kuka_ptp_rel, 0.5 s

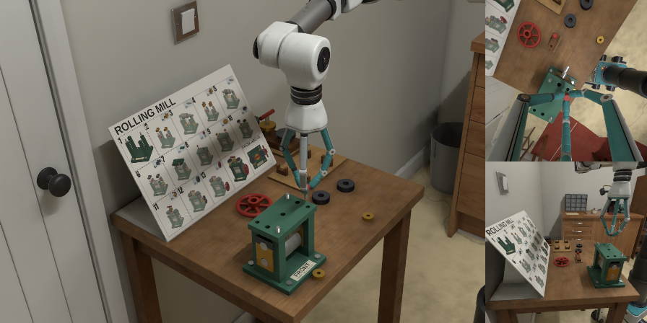R joints 83 26 -94 100 -98 84 98, 443 5 201, 1 0 -100, -92 40 -1, 10, tips 0 -10 199, 11 6 199, -10 6 199. Torso joints 532. Base. Camera 198 1083 972, 28 -79 -54, -95 -30 -6

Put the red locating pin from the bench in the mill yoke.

PTP_REL {A1 -0.50, A2 -0.01, A3 -0.13, A4 -0.09, A5 -0.52, A6 -0.27, A7 0.00}
GRIP(0.0)
